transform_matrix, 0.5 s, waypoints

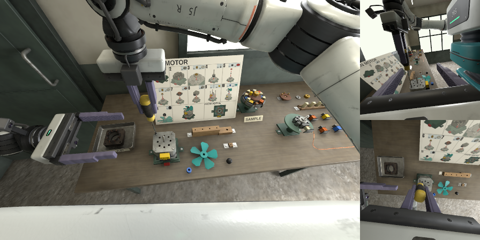R 403 91 1057, 1 0 -100, 2 -100 0, 29. L 327 177 1038, 9 -99 -6, -100 -9 0, 113. Base. Head -1 54. Camera 143 -1 1352, 59 -1 -81, -2 -100 0
right matrix: 1.000 0.016 0.005 0.403 0.016 -1.000 -0.002 0.091 0.005 0.002 -1.000 1.057; gripper: 0.029
left matrix: 0.005 -0.996 0.091 0.327 -0.057 -0.091 -0.994 0.177 0.998 0.000 -0.057 1.038; gripper: 0.113
base: 0.000 0.000 0.000
head: -0.017 0.942

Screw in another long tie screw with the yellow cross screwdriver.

right matrix: 0.412 -0.911 -0.001 0.403 -0.911 -0.412 -0.001 0.090 0.000 0.001 -1.000 1.054; gripper: 0.000
left matrix: 0.006 -0.996 0.091 0.328 -0.056 -0.091 -0.994 0.178 0.998 0.000 -0.057 1.038
